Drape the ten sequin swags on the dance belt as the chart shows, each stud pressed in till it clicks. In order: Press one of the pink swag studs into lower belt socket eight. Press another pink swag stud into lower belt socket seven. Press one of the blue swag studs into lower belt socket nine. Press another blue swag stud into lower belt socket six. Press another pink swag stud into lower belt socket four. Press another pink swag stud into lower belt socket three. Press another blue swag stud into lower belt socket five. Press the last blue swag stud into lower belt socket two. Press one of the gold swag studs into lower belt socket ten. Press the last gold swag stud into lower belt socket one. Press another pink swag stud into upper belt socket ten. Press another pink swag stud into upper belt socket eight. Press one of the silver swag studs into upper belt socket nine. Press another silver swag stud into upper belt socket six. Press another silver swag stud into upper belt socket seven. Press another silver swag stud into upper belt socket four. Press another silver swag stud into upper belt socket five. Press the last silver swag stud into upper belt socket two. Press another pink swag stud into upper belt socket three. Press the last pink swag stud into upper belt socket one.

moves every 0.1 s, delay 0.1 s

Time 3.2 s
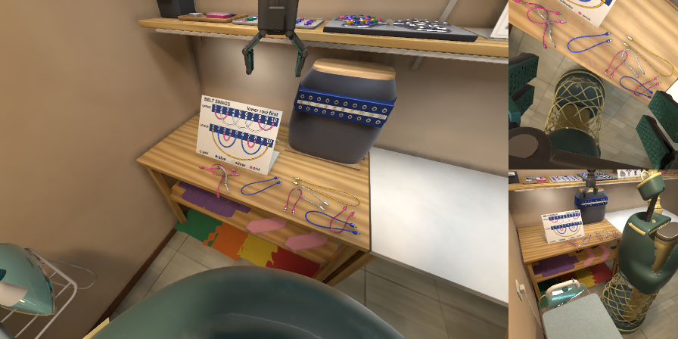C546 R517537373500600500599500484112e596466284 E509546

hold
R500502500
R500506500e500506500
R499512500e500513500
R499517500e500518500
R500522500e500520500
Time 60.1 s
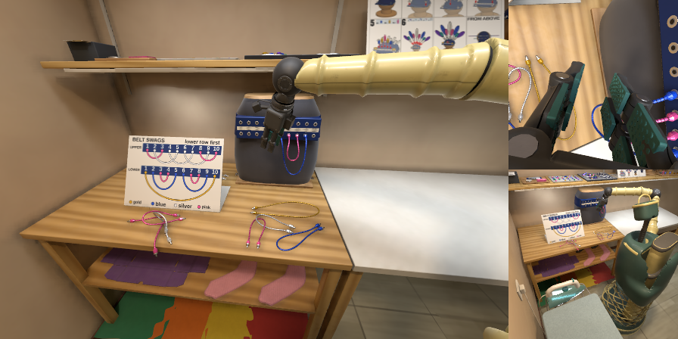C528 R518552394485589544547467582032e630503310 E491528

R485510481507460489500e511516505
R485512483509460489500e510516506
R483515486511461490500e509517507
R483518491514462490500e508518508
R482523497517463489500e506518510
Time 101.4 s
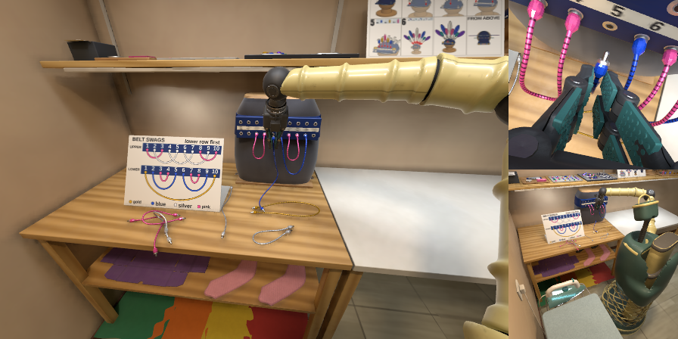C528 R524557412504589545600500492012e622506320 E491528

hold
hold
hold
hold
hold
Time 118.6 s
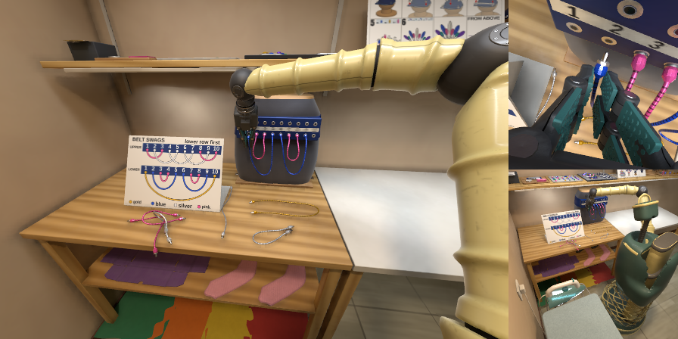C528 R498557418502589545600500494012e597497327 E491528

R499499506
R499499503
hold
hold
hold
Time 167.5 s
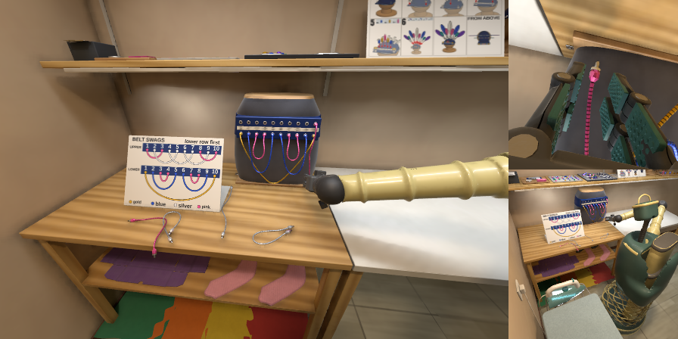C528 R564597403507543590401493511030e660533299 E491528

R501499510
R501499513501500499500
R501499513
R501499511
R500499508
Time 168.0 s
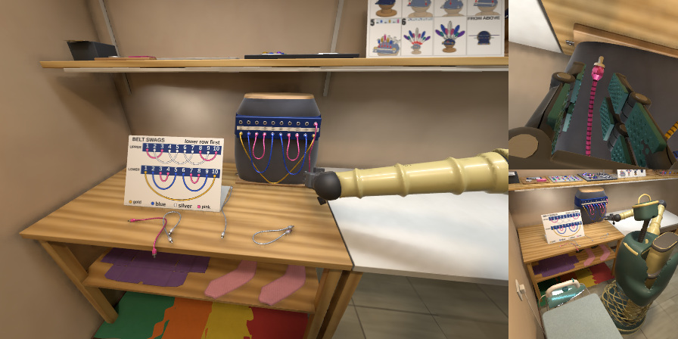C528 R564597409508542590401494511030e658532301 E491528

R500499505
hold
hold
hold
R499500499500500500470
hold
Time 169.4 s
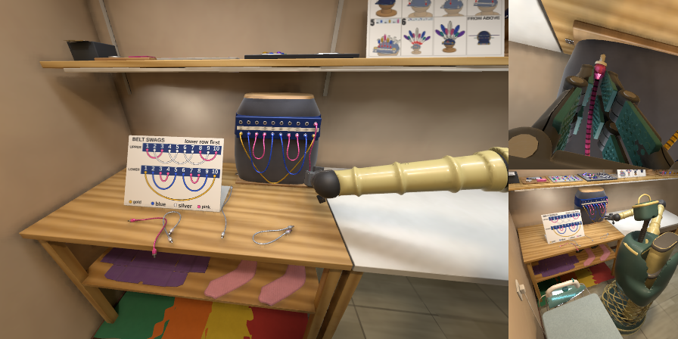C528 R565597411508542590401494511012e658531302 E491528

R496480473498505510500
R492471467495509518500
R490468473492514526500
R491469483490519532500
R491471490489523533500e497491499
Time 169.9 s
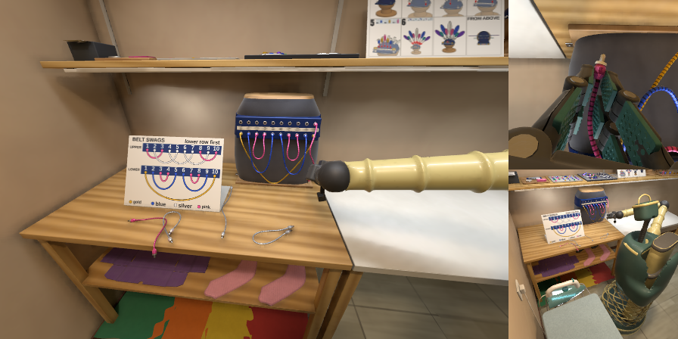C528 R562585398507550586408470525012e662531295 E491528

R491471492490524533500
R491471493490526532500
R491471493490527531500
R490471493490529529500
R491471493490530528500e487484505
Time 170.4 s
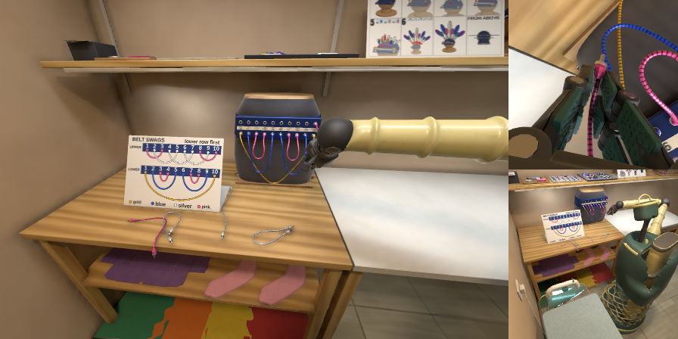C528 R557570393507569572462436566012e659525294 E491528

R491473495491531526500e487485506
R492476498492532525500e486484506
R492478502494533524500e486485506
R492479504496535523500e486485505
R493482507498535523500e486486505
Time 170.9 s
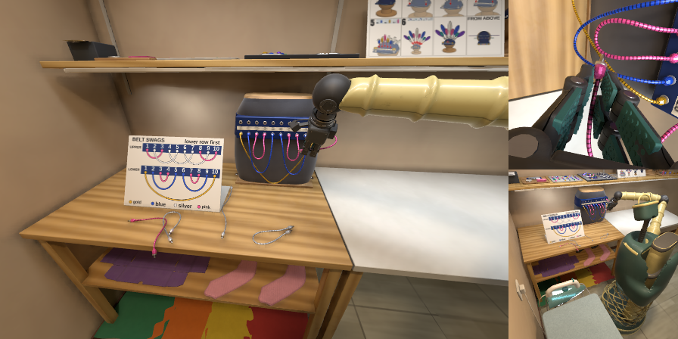C528 R553556391506583556538447575012e652516297 E491528

R493483510499536522500e487487505
R494485512500536521500e486488506
R494486514501536521500e487488505
R494486514501535521500e487488505
R495487515501533519500e487489505
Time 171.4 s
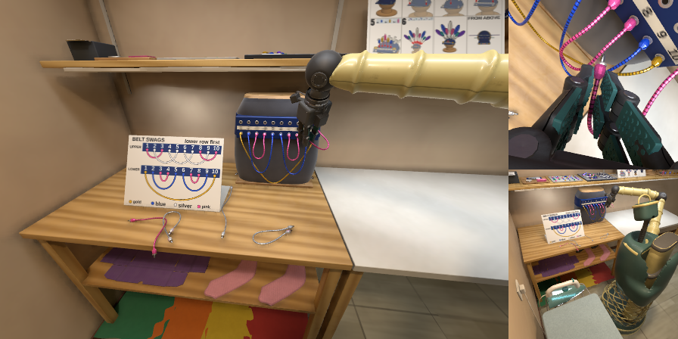C528 R550547397506587549593477528012e644509300 E491528

R497491521501525514500e486492508
R499494527501516509500e487496511
R501497526501508504500
R501499519
R500499509
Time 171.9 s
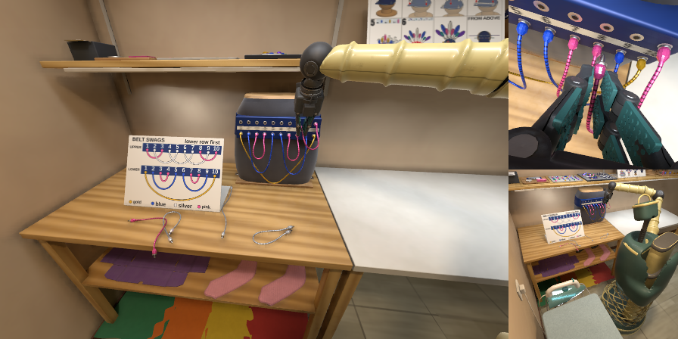C528 R549543409506588548599500488012e637505305 E491528

R500499503
hold
hold
hold
R497499502499501500500
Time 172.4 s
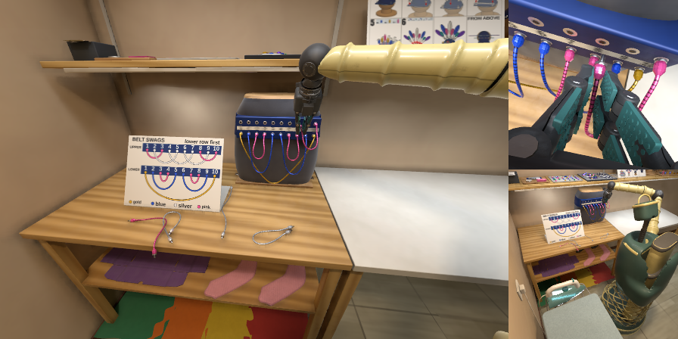C528 R549543411506587548599500488012e636505306 E491528

R496498505
R496498506
R498498505
hold
R499500501
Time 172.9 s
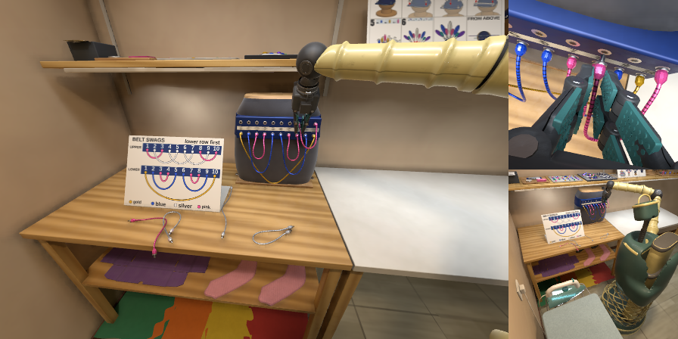C528 R548542414506588547599500487012e633504307 E491528

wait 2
R500499499
R500499500
R500499502
R500500503
R500500504
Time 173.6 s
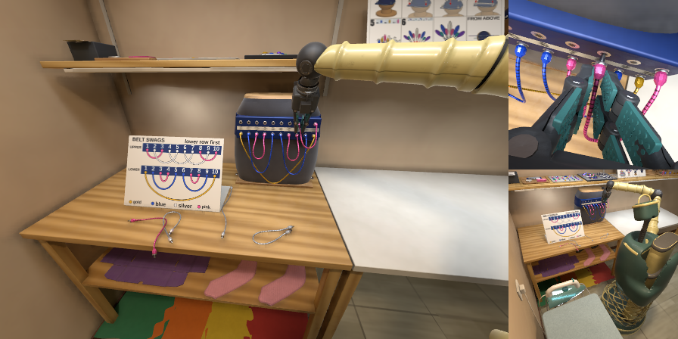C528 R548542414506588547599500487012e633504308 E491528

R500500505
R500501506
R500501506
R500501507
R501501508e500504504
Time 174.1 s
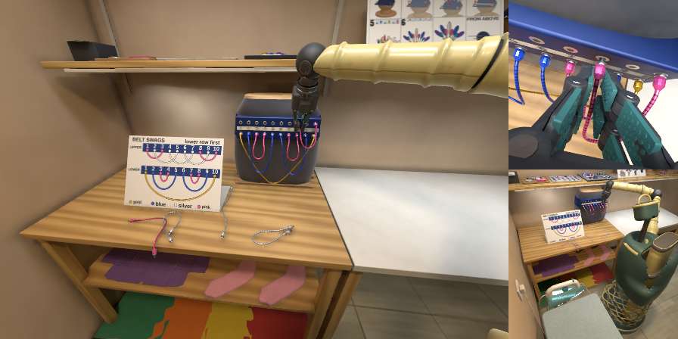C528 R548542416507588547599500487012e632503309 E491528

hold
R500502504
hold
hold
R500500502501500501510
R500500500
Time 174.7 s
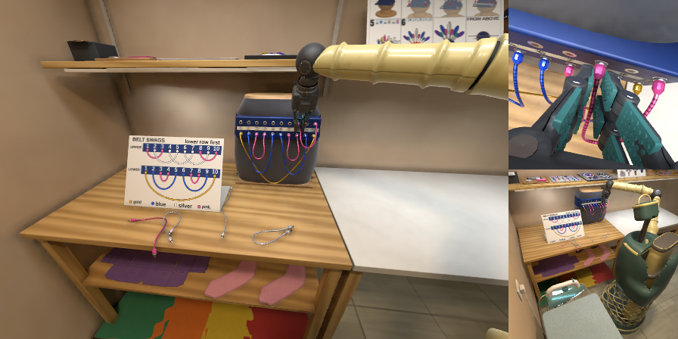C528 R548542417507588547599500487012e632504309 E491528

R500499500
hold
hold
hold
hold
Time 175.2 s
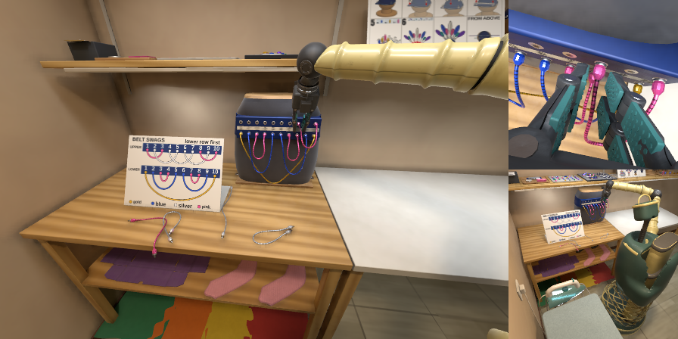C528 R548541417506588548599501487022e633504309 E491528

hold
hold
R498493495
R498485487499501500500
R496479471498503501500e503492487
R493478457497506503506e507492482
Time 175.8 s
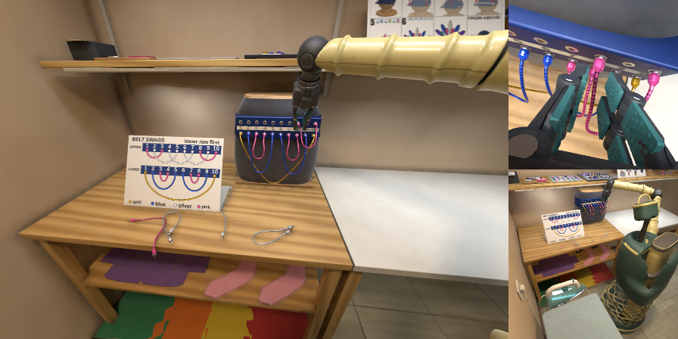C528 R548537413506588547599501485022e633503307 E491528

R491490446495510505500e509492480
R489506442493513507500e510495482
R486525448492515507500e509499488
R485540456491517508500e506503496
R484550463490517507500e503504502
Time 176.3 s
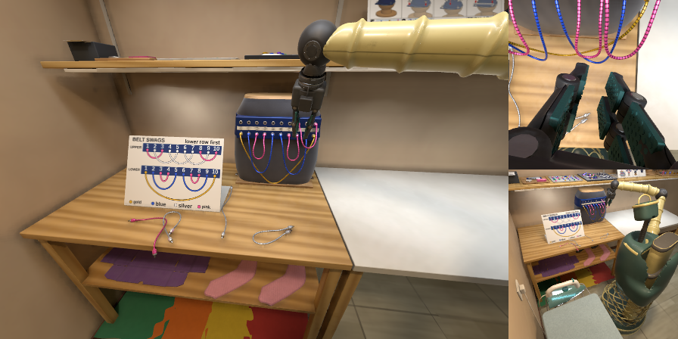C528 R542540385505593537593510463028e637500298 E491528

R484554469491516506500e500504506
R484555471491516506500e498505509
R484555471491516505500e496505511
R484556471491516505500e494504512
R483555472491516505500e492504514
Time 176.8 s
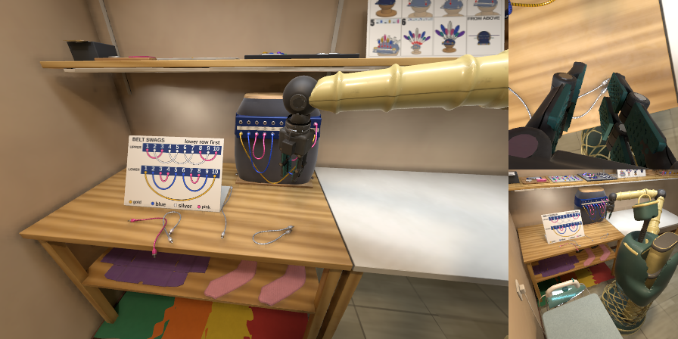C528 R533570368504598521575511435028e637502301 E491528

R484555472491516504500e490504516
R484555471491516503500e488505518
R485552472492515503500e487505519
R486548475493514502500e486504519
R490536481494511501500e488504516
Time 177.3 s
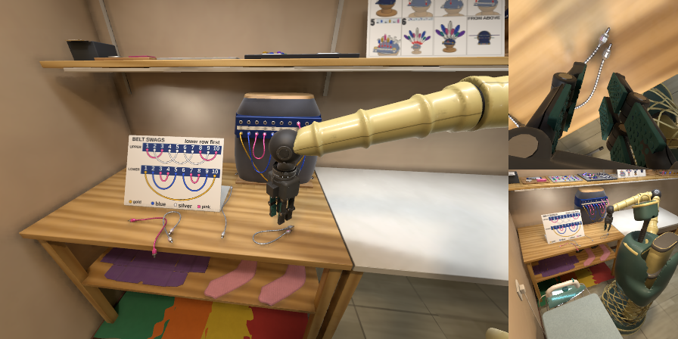C528 R524599352501600505552503415028e631504309 E491528

R493523488496507501500
R497510494
hold
hold
R500500500
R500501500500500500496
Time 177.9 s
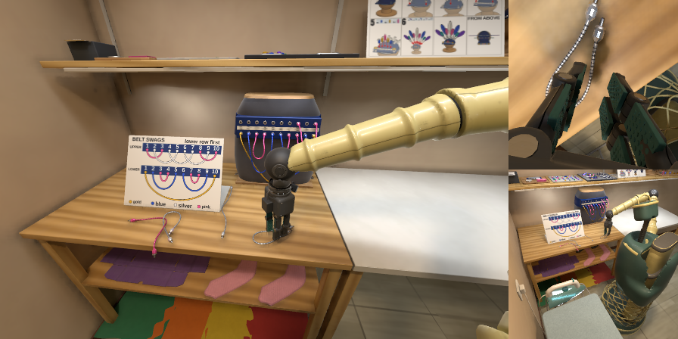C528 R522608348501600500545500410028e627504314 E491528

R500507500
R500514501500499501500
R500517501
R500517501e499508509
R501514502
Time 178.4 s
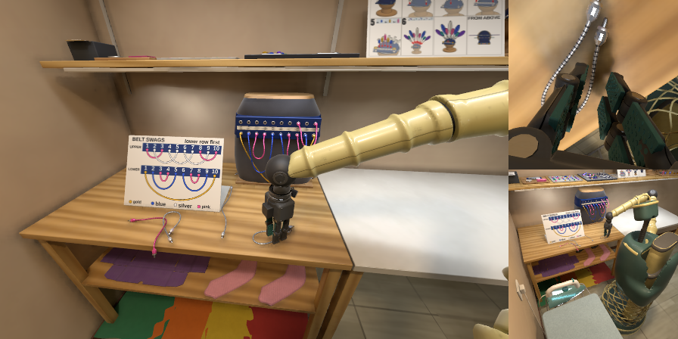C528 R522614348500600500545500411024e626506316 E491528

R503510505
R506505508
R509501510500500500497
R510500509500500500497
R509500506
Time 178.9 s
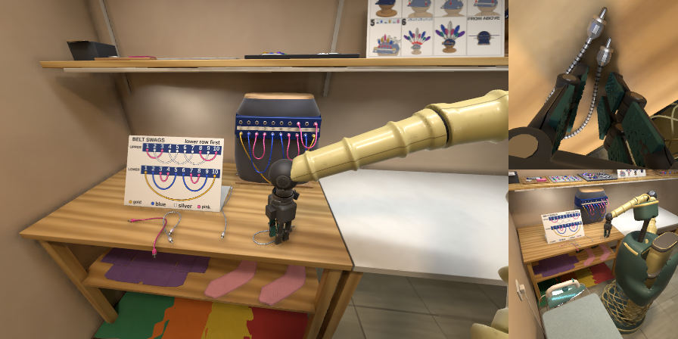C528 R525618352500600500545500411021e628509318 E491528

R506500503
R502500501
hold
hold
hold
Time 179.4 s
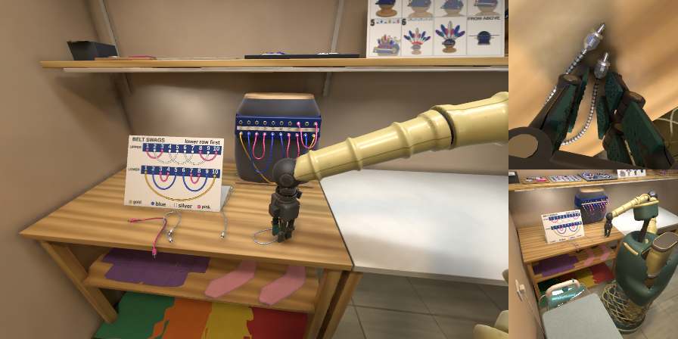C528 R527618353500600500545500411021e630510317 E491528

hold
R499500500500500500479
hold
hold
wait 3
R500490500e504501497
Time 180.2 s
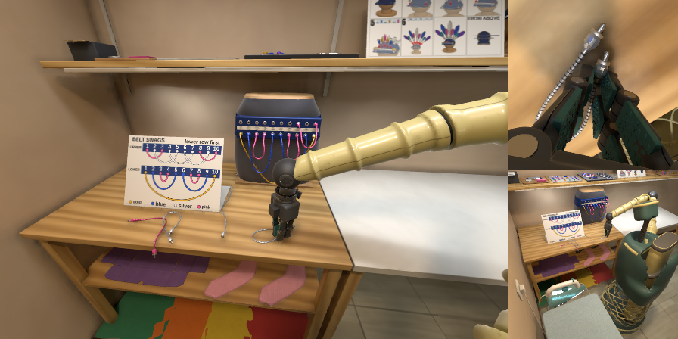C528 R527618354500600500545500411011e630510317 E491528

R500479501500499500500
R503463505501497500500
R505450512503493499500e511491480
R510446522506487499500e513496481
R515449532508482498500e514498484
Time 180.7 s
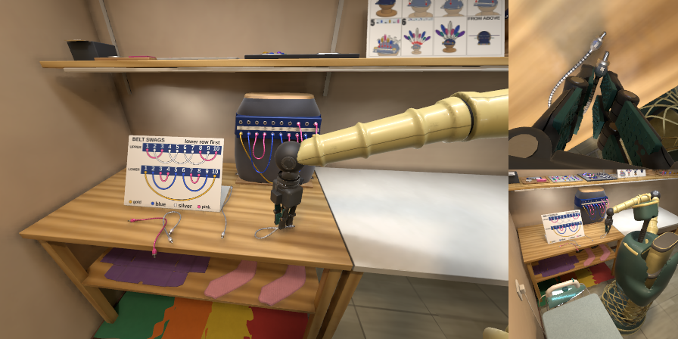C528 R529602356500600502550502413011e634507311 E491528

R519450537509479496500e512499486
R519451539510478495500e510500489
R518451539511478495500e508500490
R519451538511478494500e507499491
R521449531512476492500e508499488
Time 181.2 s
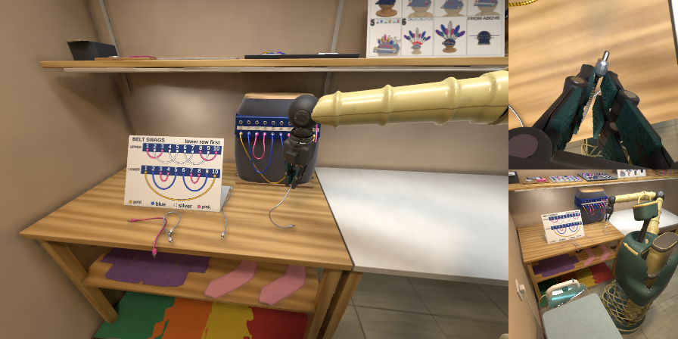C528 R539575376501598519579511440011e640508303 E491528

R523445522513474491500e512499483
R526445506513474489500e517502478
R527450500512476488500e519504477
R520470521508484491500e506503494
R512490548504493495500e491501514
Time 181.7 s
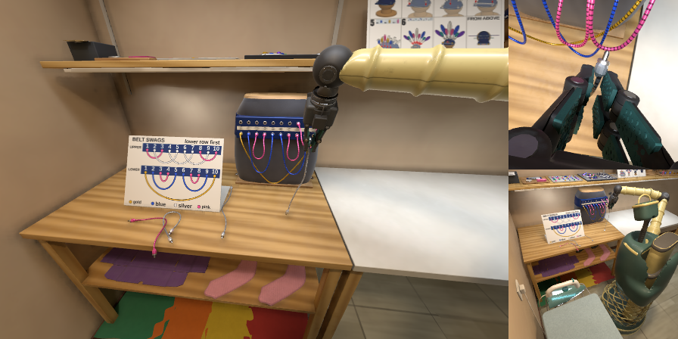C528 R552546385503591542599504485011e648509294 E491528

R506503555501498498500
R504505545
R503503531
R501504522
R500504512501500500500
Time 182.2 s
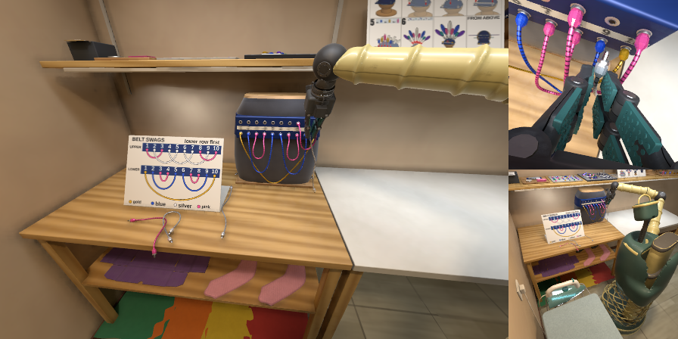C528 R557545408504590544600500492011e642508302 E491528

R500501504
hold
hold
hold
hold
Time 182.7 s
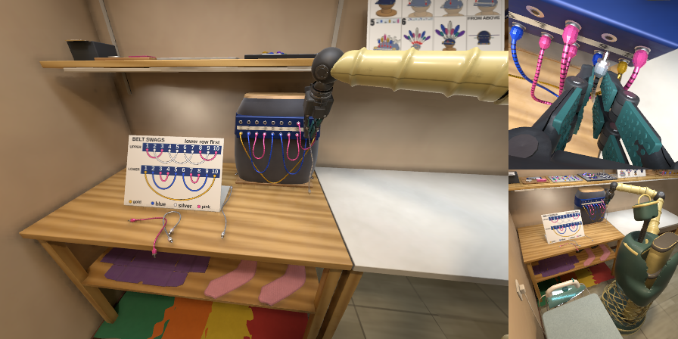C528 R557546411504589545600500492011e641508303 E491528

hold
hold
hold
hold
hold
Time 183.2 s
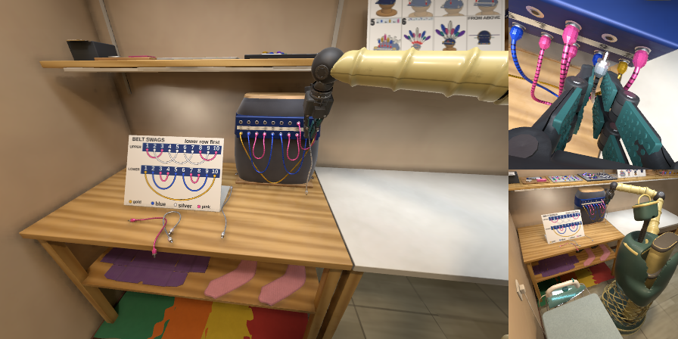C528 R557546411504589545600500492011e641508303 E491528

hold
hold
hold
hold
hold
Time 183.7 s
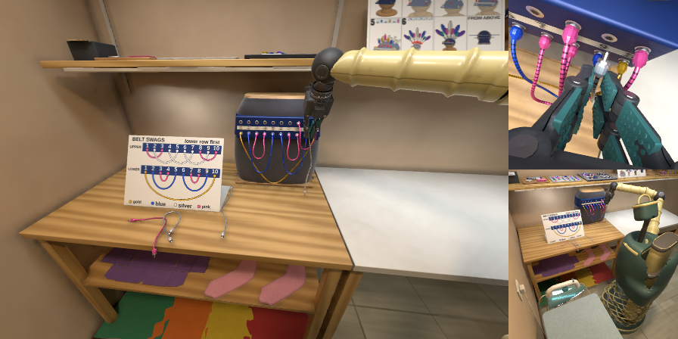C528 R557546411504589545600500491011e641508303 E491528

hold
hold
hold
hold
hold
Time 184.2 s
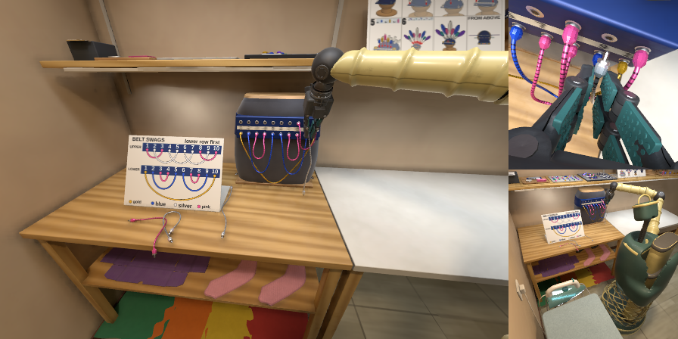C528 R557546411504589545600500491011e641508303 E491528

hold
hold
hold
hold
hold
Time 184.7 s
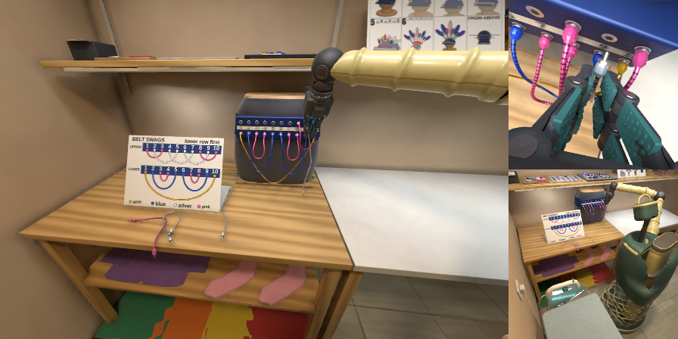C528 R557546411504589545600500491011e641508303 E491528

R499499500500500500507
R499498503500499500500e500502504
R498497506e498502505
R499498507
R500499506
